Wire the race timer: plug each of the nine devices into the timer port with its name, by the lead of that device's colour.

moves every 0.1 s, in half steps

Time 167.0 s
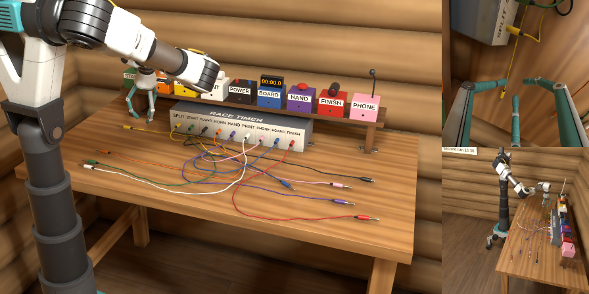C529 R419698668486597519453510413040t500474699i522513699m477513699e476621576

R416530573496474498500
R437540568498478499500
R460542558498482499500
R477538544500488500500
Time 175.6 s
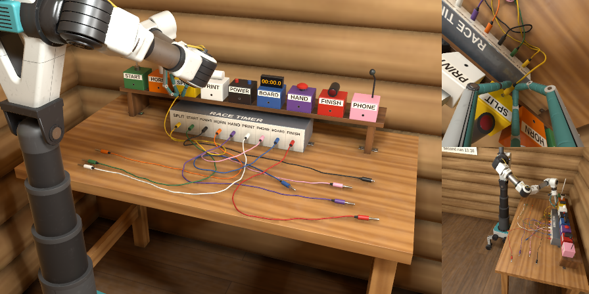C529 R453680678512597520402509515004t500485698i502503695m495504697e475619578

R506496528511500497500i463477475m541476472
R507496531511498497500
R507496533511498497500
R506496537
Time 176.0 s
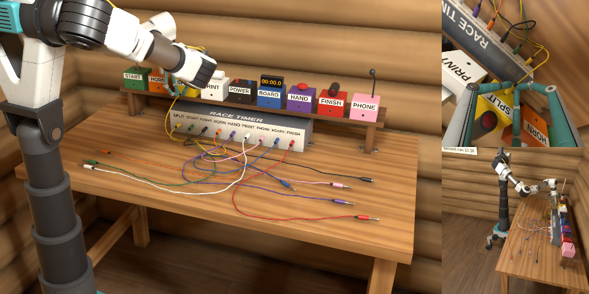C529 R454680681513596525402510516005t500486697i503505695m496506697e475619578

R501498528
hold
hold
hold
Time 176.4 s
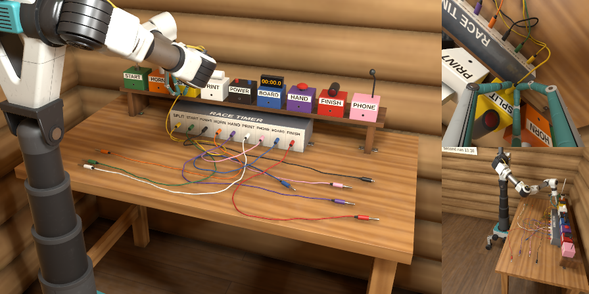C529 R455680681514596525402510516005t500486697i504505695m497506697e475619579

R495496513505496498500
R495498504508494497500
R494500495516490495500
R493502487522486493500t500529488i470481482m530480481
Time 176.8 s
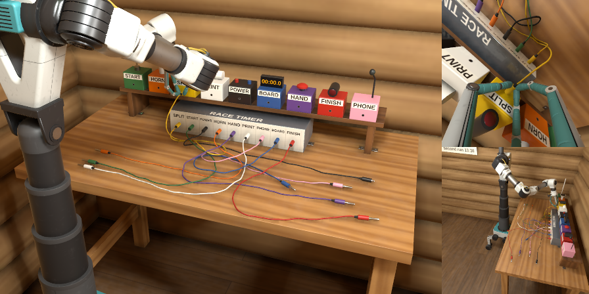C529 R455680681515594530402511513005t500486697i503504695m496506697e477620576

R490502488519488494500t500510497i490493496m511493495
R493500492t500499500i502500501m501501500
Rt500499500i503500501m501501500
Rt500500499i503501500m501501499
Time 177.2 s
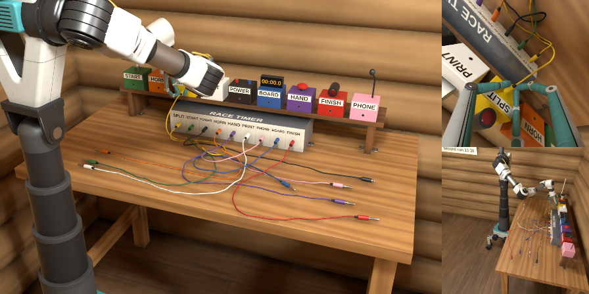C529 R454680681515592537401513510010t500482698i504505696m494507698e480622571

Rt500500499i503501500m500501499
Rt500496500i507503501m495503500
Rt500493501i510504502m490504501
Rt500492502i510504503m489504502
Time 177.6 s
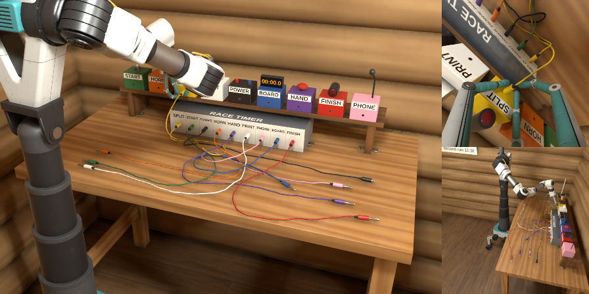C529 R454680680515592537401512510025t500477698i513509697m486510698e480623570

Rt500497502i508503503
Rt500501501m496501501
Rt500503501
Rt500502500
Ri501500500
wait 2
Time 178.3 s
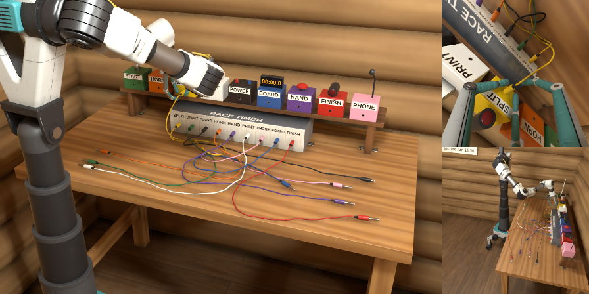C529 R454680680515592537401512510032t500477699i519511700m481511699e480623570

R492484489t500496500i503502500m496502500
R486472475500498500500
R475460457498488499500i503502500
R464458443496478498500
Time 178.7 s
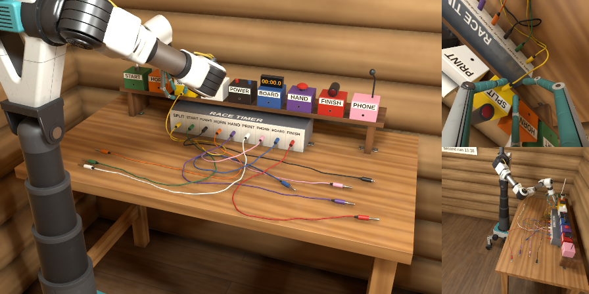C529 R452676676514592537401513506040t500473699i523513700m477513699e482622569

R454464433495466497500
R444474430495458497500
R438488429492454498500
R432500432492454498500
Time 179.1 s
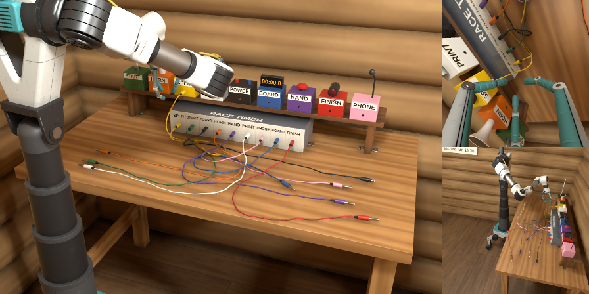C529 R442672663506593537403514481041t500473699i523513700m477513699e487621563

R428510435492454498500
R426520439493454496500
R426526443493454496500
R426532448492454498500
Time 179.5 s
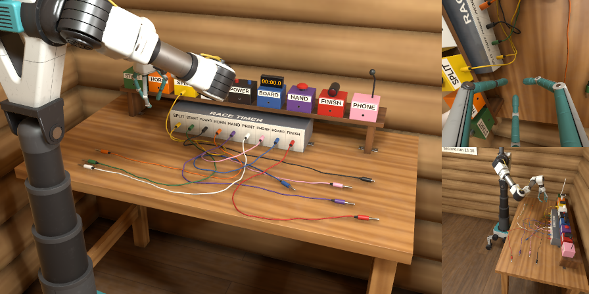C529 R429676653498594534412515454041t500473699i523513700m477513699e488621560

R426538452492454498500
R426542456494454499500
R427546459495454497500
R427548462495454497500
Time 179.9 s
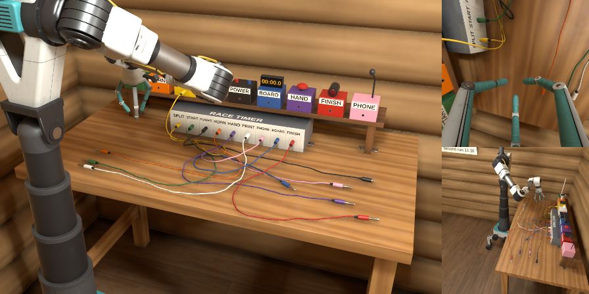C529 R415684645491595528429514431041t500473699i523513700m477513699e487623560

R427550462493454496500
R429552463492454498500
R428554465492454498500
R432558466494454499500
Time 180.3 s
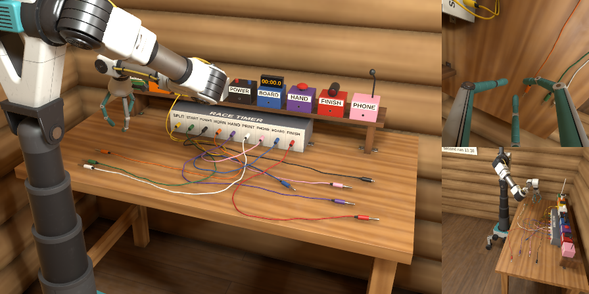C529 R403693638486597520452511413041t500473699i523513700m477513699e483626563

R435564468495454497500
R442566469495456497500
R452562475495466497500
R465552481496476498500
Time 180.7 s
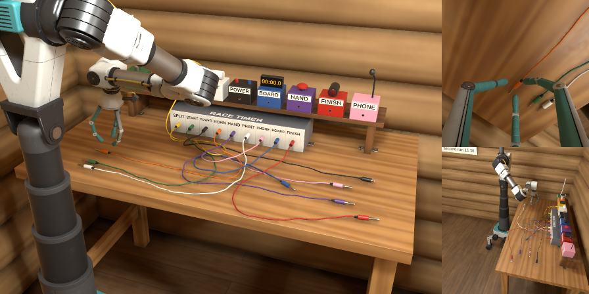C529 R393705633483598513475509404041t500473699i523513700m477513699e478628567

R479532489498486499500
hold
hold
hold
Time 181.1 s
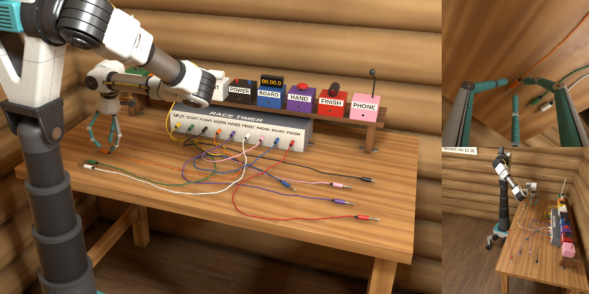C529 R391708632483598512479508403041t500473699i523513700m477513699e476630567

R496508498500504500500t500503500i497498500m502499500
R495518497500508500500t500505500i495497500m503498500
R494528495500512500500t500505500m503498500
R496532495502514501500t500504500i496498500m503498500
